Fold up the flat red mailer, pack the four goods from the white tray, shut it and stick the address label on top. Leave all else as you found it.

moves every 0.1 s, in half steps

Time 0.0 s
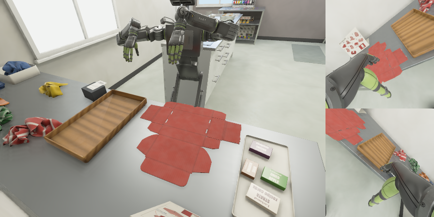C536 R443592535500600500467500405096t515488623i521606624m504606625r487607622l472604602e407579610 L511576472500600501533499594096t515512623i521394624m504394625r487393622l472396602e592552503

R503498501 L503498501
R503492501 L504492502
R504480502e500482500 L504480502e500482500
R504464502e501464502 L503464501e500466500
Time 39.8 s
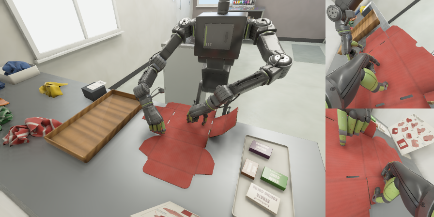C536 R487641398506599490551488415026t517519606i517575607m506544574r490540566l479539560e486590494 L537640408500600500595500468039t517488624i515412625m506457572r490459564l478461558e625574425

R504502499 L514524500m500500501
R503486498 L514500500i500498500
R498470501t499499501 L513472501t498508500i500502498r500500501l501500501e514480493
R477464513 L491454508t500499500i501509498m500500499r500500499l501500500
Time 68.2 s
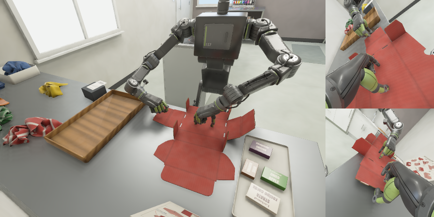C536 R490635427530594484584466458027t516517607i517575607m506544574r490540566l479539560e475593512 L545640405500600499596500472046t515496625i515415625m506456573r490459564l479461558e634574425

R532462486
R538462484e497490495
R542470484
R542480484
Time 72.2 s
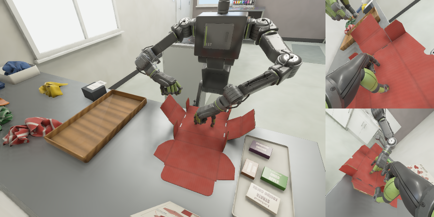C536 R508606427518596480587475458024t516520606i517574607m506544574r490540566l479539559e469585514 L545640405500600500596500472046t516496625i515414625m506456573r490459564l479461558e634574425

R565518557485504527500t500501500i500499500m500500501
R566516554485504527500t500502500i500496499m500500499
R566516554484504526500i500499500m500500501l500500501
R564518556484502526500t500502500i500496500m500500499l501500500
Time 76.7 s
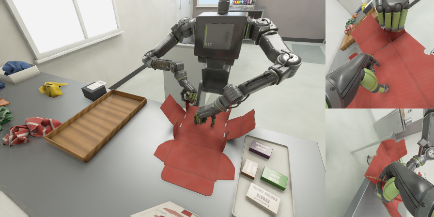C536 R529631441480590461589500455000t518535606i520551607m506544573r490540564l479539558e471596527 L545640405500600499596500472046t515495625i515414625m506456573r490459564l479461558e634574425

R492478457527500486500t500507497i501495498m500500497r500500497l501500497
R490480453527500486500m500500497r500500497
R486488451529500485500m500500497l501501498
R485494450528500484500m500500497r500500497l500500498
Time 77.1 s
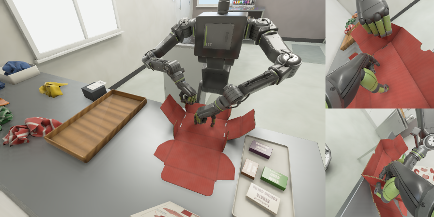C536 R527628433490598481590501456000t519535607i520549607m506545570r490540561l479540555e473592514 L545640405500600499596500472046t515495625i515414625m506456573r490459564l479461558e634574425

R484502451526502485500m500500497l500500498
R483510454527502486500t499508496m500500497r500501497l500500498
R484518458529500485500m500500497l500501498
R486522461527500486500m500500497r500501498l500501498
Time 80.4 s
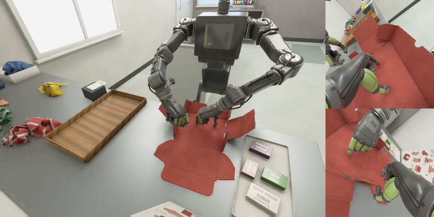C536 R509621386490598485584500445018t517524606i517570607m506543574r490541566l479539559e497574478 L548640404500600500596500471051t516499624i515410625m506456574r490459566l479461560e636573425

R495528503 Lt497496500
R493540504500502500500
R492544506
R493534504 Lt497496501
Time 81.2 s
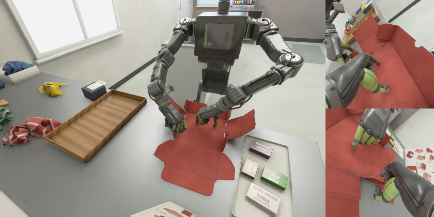C536 R507631387490598485583500444018t517524606i517570607m506543574r490541566l479539559e498577479 L548640404500600500596500472050t516498624i515409626m506456574r490459566l479461560e636573425

R498500501 Lt495495500
Ri500496501 Lt498494500i500501500
Rt500502500i500495501 Lt499490500i500506500m500500498r500500498l500500498
Rt500502500 Lt499485500i500512500m500500497r500500497l501500497
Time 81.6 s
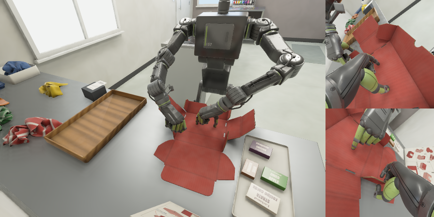C536 R507631387490598485583500444012t517528606i517566608m506543574r490541566l479539559e498577479 L548640404499600500596501472050t516498624i515410626m506456574r490459566l479461559e636573425

Rt500498500i501494500 Lt499484500
Rt500496500i501494499 Lt499486500i500511500m500500497r500500497l501499497
Ri501494499 Lt499490500i500507500m500500497r500500497
Rt500498500i501495500 Lt499494500i500504500m500500497l500500498
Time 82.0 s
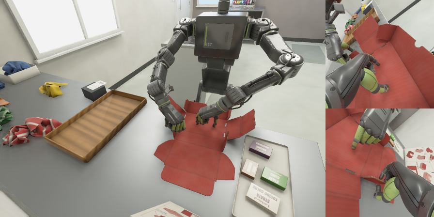C536 R507631387490598485583500444011t517525606i518559608m506543574r490541566l479539559e498577479 L548640404500600500596501471045t516495624i515412626m506456570r490459562l479460556e636573425

Ri500495500 Lt499497500i500502500m500500497r500500497l500500498
Ri500495500 Lt499499501i500499501m500500497r499499498l500499498
Ri500495500 L505526504i500499500m500500499r499499499l500499500
Rt501505499i501497498r500500499 Lt499500501i500498500m500500502r500500501l500500501
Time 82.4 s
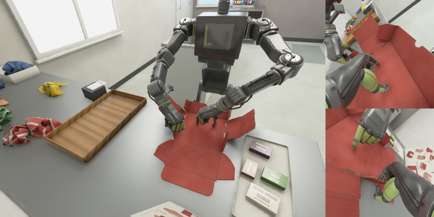C536 R507631387490598485583500444008t517525606i519553608m506543574r490541566l479539559e498577479 L548640404499600500596501471045t516494624i515414626m506456566r490459559l479459554e636573425

Rt500505500i500498500r500499500 Lt499501500m500500503r500500503l500501502
Rt500505500i500499500 Li500497500m500500503l500501502
Rt500505500r500500501 Li500496500m500500503r500500503l500501502
Rt500505500 Lt499501500l501500502
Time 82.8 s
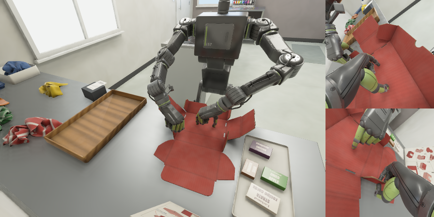C536 R507631387490598485583500444002t517531606i519552608m506543574r490540566l479539559e498577479 L548640404499600500596501471045t516494624i515414626m506456570r490459562l478461556e636573425

Rt500505500 Lm500500502
Rt500505500 Lr500500501
Rt501504498i501495497r500500499 Lm500500501l500500501
R501496502495500503500t501509495i502491494m500500497r500500497l500500497 Lt499502500
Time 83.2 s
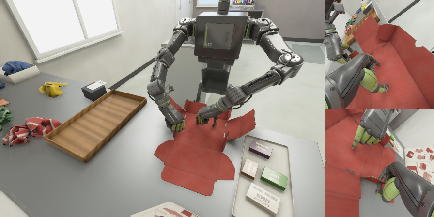C536 R507631387490598485583500444000t517535607i519552608m506543574r490540566l479539559e498577479 L548640404499600500596501471045t516494624i515414626m506456572r490459564l479460558e636573425

R504492507483498511500t502513492i503487491 Lm500500501
R506488513475496517500t502512493i503488492m500500497r500500497l501500497 Lr500501501
R507488517474496518500m500500497r500500497l501501498
R507488517472498519500t502513493i503487491m500500497r500500497l501501498e453522549
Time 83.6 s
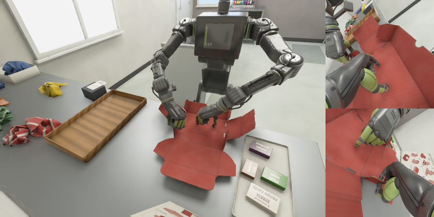C536 R508629389480593469584501446000t518535606i519551608m506544571r490540563l479540556e489584488 L548640404499600500596501471045t516494624i515413626m506456573r490460565l479461558e636573425

R510490518472498519500t502514492i503486490m500500497r500500497l500500498e459518547
R512490521472496516500t502515491i504485489m500500497r500500497l500500498e469518543
R515490526481496511500t502516491m500500497l500500498
R519490531487496506500m500500497r500501497l500501498 L507526503499500498500
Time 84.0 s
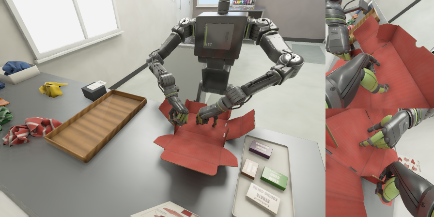C536 R510626392470582452585500448000t518535606i519550608m506545568r490540559l479540553e481588498 L548640404499600501596501471045t516495624i516414626m506456573r490460565l479461558e636573425

R520494537495494503500
R520502540501494502500m500500497l500501498
R520508540501496502500m500500497r499501499
R519514538502496499500
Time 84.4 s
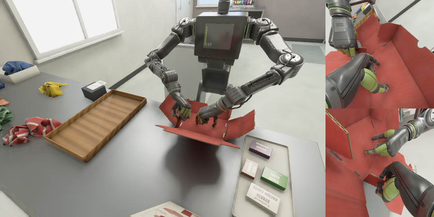C536 R514625400471580448587500451000t516536607i519550608m507545565r490541557l479541551e478590504 L548640404499600500596501471046t517495624i516412626m506456573r490460565l479461558e636573425

R516522538502494499500
R514530534503494501500m500500499r500501499
R510536529
R507538522504498499500
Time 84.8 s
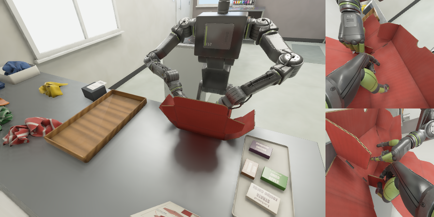C536 R518629407473580446589500455000t517536606i519550608m507545563r490542556l478541551e476592509 L548640405499600500596501471046t516495624i516412626m506456573r490460565l479461558e635573425

R506538515
R501534509
hold
hold
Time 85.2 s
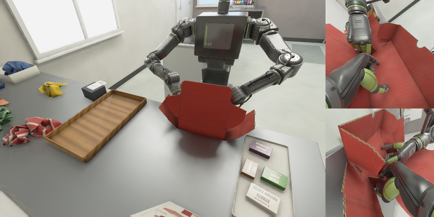C536 R519632409474580447590500455000t517536606i519550607m507545562r490542556l478541551e476594511 L548640404500600500596500471048t516496624i515410625m506456573r490460565l479461558e635573425

R496516498
R496516498503500501500
L507512503
L511478505500504500500
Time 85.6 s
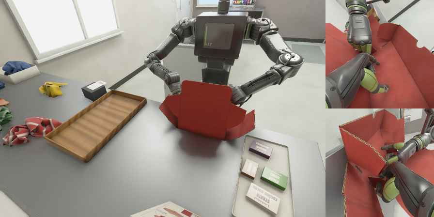C536 R519633409474580446590500456000t517536606i519550607m507545562r490542556l478541551e476594511 L548640404500600500596500472047t515495624i514409625m506456573r490460565l479461558e636573425

L514446510496504501500t500497499i501503500
L519432514488502503500t501490498i501509500m500500499r500499498l500500499
L528444520480500506500t501483497i501516500m500500497r500500497l500500498e558456497
L536456521471496507500t500501496i500501494m500500502r500500501l500500502
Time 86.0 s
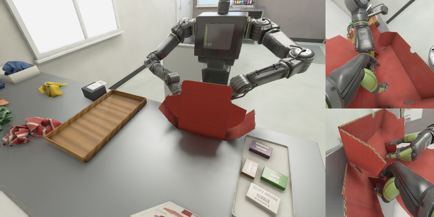C536 R519633409474580446590500456000t517536606i519550607m507545562r490542556l478541551e476594511 L552629407498600491595499470035t516487623i516418626m506456572r490460563l478460557e645566424

L540464524468494510500t499504494i499497492r500500503
L541468525466496511500i499494492m500500503
L542470527465496512500t500500492i500500492
L542470527465496512500t500497492i500504493
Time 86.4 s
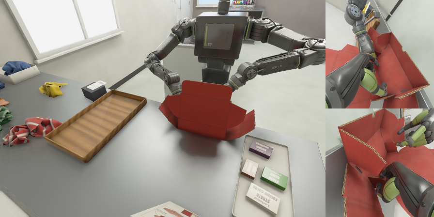C536 R519633409474580447590500456000t517536606i519550607m507545562r490542556l478541551e476594511 L561621411491593465597500474039t515490616i515417616m506456574r490460566l478461560e661560427

L541474525465496509500t500495498i500504500r500500499l501500499
L543482524465498509500t500498497i500501497r499500500
L546492525466500511500t501495495i501504495
L551506526466504511500t501497494i501502493
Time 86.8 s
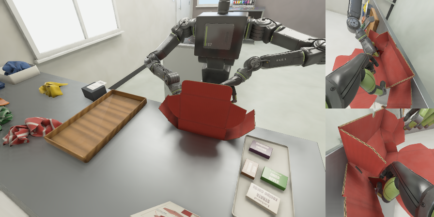C536 R519633409474580447590500456000t517536606i519550607m507545562r490542556l478541551e476594511 L571617416485580442597500475032t516485610i516421611m506456574r490460566l479461559e675563434

L553514525465506512500t501496496i501503496
L551520521466508511500t500496499i500503499r501500500
L541524514471506507500t500495500i500505500
L521528495479504505500i500505500
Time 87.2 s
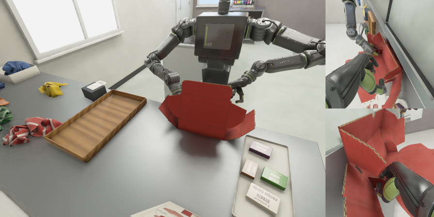C536 R519633409474580447590500456000t517536606i519550607m507545562r490542556l478541551e476594511 L582621420476562425595501470025t516480607i516425607m506456574r490460566l479461559e688569445

L507526486485504503500t501497500i501505500
L499514488l500500501
hold
Lt500502500i500501500
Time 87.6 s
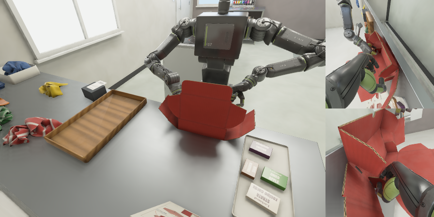C536 R519633409474580447590500456000t517536606i519550607m507545562r490542556l478541551e476594511 L582624417474557422595500468019t517477607i517430607m506456574r491460566l479461560e689571447

Lt500498499i500504499m500500498r499500499l500500499
Lt500500499i500501500m501500500r499500500l500501500
Lt500499500i500499500m500500501
L499498503m500500501
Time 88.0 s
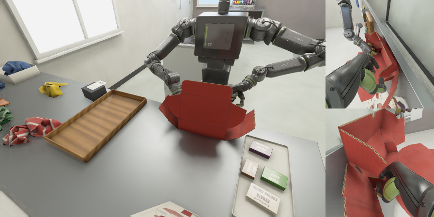C536 R519633409474580447590500456000t517536606i519550607m507545562r490542556l478541551e476594511 L582624417474557422595500469018t517477606i517431607m506456574r490460566l479461560e689571447

hold
hold
L493512490500498500500t500498500i500502500
L489524476t500497499i500503499l500499499
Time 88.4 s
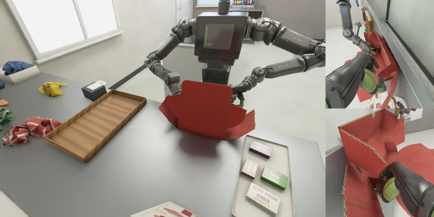C536 R519633409474580447590500456000t517536606i519550607m507545562r490542556l478541551e476594511 L582626416475557422595500469018t517476607i517431607m506456574r490460566l479461560e688572447

L489522476t500496500i500504501l500499500
L490514482498500501500t501495499i501504499m500500499r500500499l500500499
L494506492t500498500i500501500m500500501r501500500l501500500
Lt501497499i501504498m500500499r500500499l501500499
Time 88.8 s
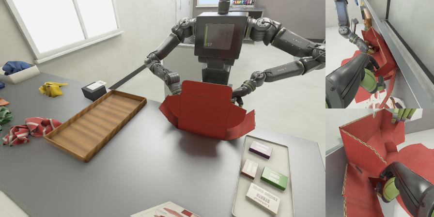C536 R519633409474580447590500456000t517536606i519550607m507545562r490542556l478541551e476594511 L580629413474556421595500469011t517472606i518434607m506457573r490460565l479461559e686575445

Lt500493497i501508497m500500497r500500497l501500497
Lt501489495i502512495
Lt501487495i502512495m500500497r500500497
Rt503516491i503487491r500501500 Lt502490497i502510497m500500497r500500497l501500498
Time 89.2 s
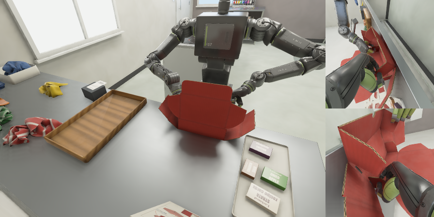C536 R519633409474580447590500456000t517536606i519550607m507545562r490542556l478541551e476594511 L580629412475556421595500469000t518462602i519445603m506457569r490460562l479461556e686575445

Lt501492498m500500497l501499498
Lt501494498i501506499m500500497r500500497l500499498
L499500498503500498500t501492496i501508497m500500497r500499497l500500498
L497502492515500494500i501508496m500500497l500500498
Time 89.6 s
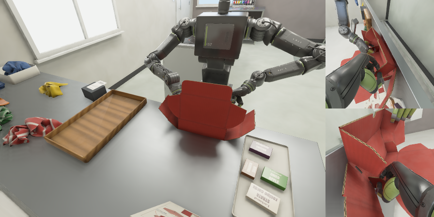C536 R519633409474580447590500456000t517536606i519550607m507545562r490543556l478541551e476594511 L580629413475559423595500469000t518461603i521445605m506457565r490460559l479460554e686574445

L493502486528500491500t501489495i501511495r500499498l500499498
L492504481534500486500i500512494m500499498r500499498l500499498
R496514501503500501500 L494504480536500485500e464436457
L492506481536500485500t502488494i501513492r500499499l500499499
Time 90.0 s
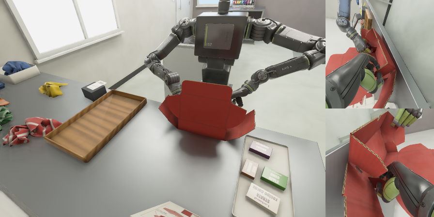C536 R519633409474580446590500456000t517536606i519550607m507545562r490543556l478541551e476594511 L578629410480578440595501469000t517460604i520446606m506456563r490459557l478459552e680564438

L493508483534500486500m500499499r499499499
L495508486531500489500
L497508488527500489500e450434473
L497510488523500492500
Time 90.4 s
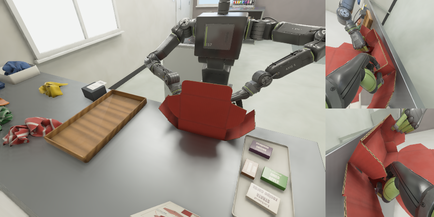C536 R519633409474580446590500456000t517536606i519550607m507545562r490543556l478541551e476594510 L577630407486590458595501469000t517460604i520446606m506455562r490458556l478458551e671549430

L498510487522498490500e465470485
L497508485524498489500e482508491
L495510486527500489500e484532491
L497512488529500490500e482534491
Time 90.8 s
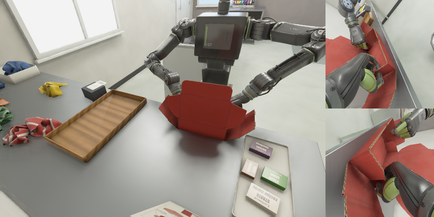C536 R519633409474580446590500456000t517536606i519550607m507545562r490543556l478541551e476594510 L576632405493597476595500470000t517460604i520446606m506455562r490458556l478458551e665549428

R497514502501500502500 L497512488534500489500e471534489
R496514505492504506500 L494514487535502488500e462532487
R496514505482506512500 L494518487534502489500e454532485
R497514507477506516500 L494520487529500490500
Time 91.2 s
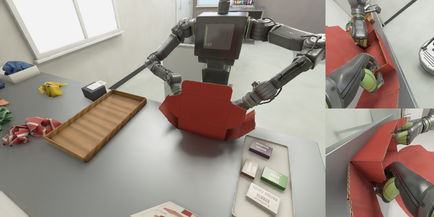C536 R519633409468573439589501454000t517536606i519550607m507545562r490543556l478541551e476596513 L575635402500600501595500470000t517460604i520446606m506455562r490458556l478458551e657555425

R497514509474508515500 L495520489523500492500
R498514508476508514500 L498514494514500495500
R498516508477508516500 Lt503488494r500499499
R499520506475508517500 L503508501
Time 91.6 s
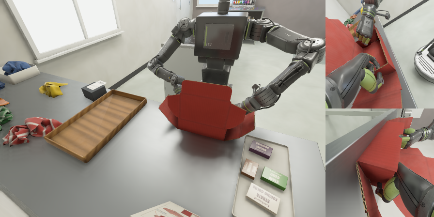C536 R518632409457556429586500449000t517536606i519550608m506545562r490543556l478541551e480605520 L574636401502599510595501470000t517461604i520446606m506455562r490457556l478458551e652558424

R499524506477508516500
R499524506488506511500t503515491i504486489
hold
R498522504499502503500
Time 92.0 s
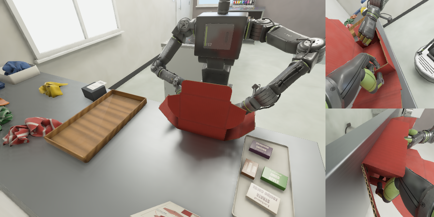C536 R518632409453547425585500447000t516536606i519550608m506545561r490543556l478541551e484610523 L574636401502599510595501470000t517461604i520446606m506455562r490457556l478458551e652559424

hold
R498522504501502502500
hold
hold
Lt503491496i501511494
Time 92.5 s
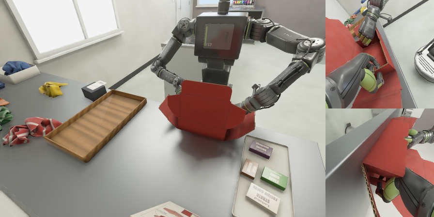C536 R518632409453547425585500447000t516536606i519550608m506545561r490543556l478541551e484610523 L574636401502599510595501470000t517461604i520446606m506455562r490457556l478458551e652559424

Lt501497499i500504498
Lt500501500i500499500
Lt500503500i501497500
Lt500506501i500494500
Lt500509501i499491501m500500503r500502504l501502503
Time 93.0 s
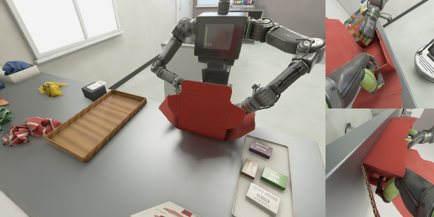C536 R518632409453547425585500447000t516536606i519550608m506545561r490543556l478541551e484610523 L574636401503599510595501470000t517463604i520444606m506454561r490457556l478458551e652559424

Lt500507502i498493502m500501507r500501504l501503504
Lm500502513r500502507l501502506
L504500502t500503501i498496501m500503513l500501503
L503474505491502501500m500500514r500500504l500500502
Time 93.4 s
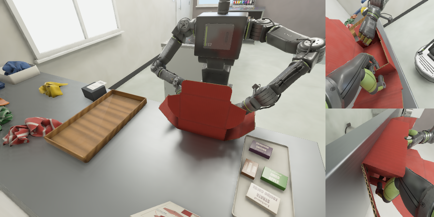C536 R518632409453547425585500447000t516536606i519550608m506545561r490543556l478541551e484610523 L574635401502600510595501470009t517470606i518436608m506457569r490459562l479461557e652558424

L502446511482504505500t500505500i499495500m499498512r500500502l500500502
Re510510508 L507426510478502507500m500498506r500500502e544448511
L514422507482500510500t499505500i499495500m500500499r500500502e550450517
L530432499487498513500m500501498r500500502l501500502
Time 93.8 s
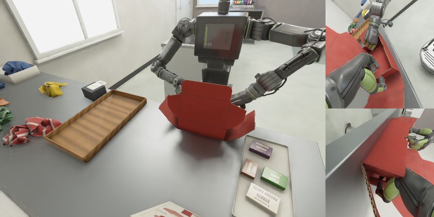C536 R518632409453547425585500447000t516536606i519550608m506545561r490543556l478541551e484610524 L576621402497600495595501469017t517475606i517431608m506456579r490459565l478461558e661549426

L547450487493496514500t499504500i499496500m500502497
L562462470498494518500m500500497
L573472458502492521500t500503500i500497500
L581480452504492524500m500499498e557522534
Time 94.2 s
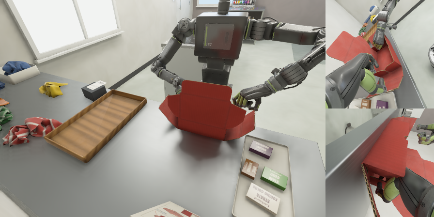C536 R518632409453547425585500447000t516536606i519550608m506545561r490543556l478541551e484610524 L589612396484598492595513473023t517479606i516427608m506457575r490459566l479461560e676550434

L583482451504492524500t500503501i500497500e545518530
L580488451505492521500e535516527
L575498454505494518500t499504501i499497500
L570516460503496515500e511534512
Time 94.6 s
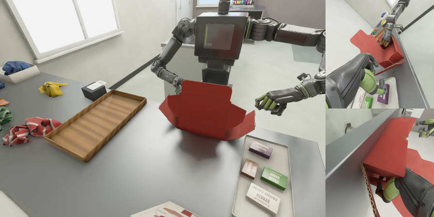C536 R518632409453547425585500447000t516536606i519550608m506545561r490543556l478541551e484610524 L606610385468594493593530479027t516482607i516424608m506456575r490459566l479461560e684554439

L560530467501496509500e504538507
L538524481e501524502
L509508496
hold
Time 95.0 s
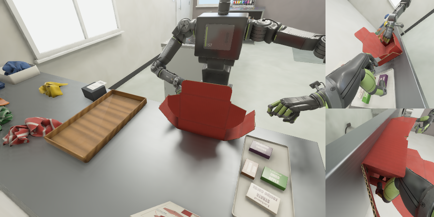C536 R518632409453547425585500447000t516536606i519550608m506545561r490543556l478541551e484611523 L615615380464593493592534481030t516484607i516423608m506456575r490459566l479461560e685560440

L497498502500500500500
hold
hold
hold
Lt501501503i500497505m500500504r500501501
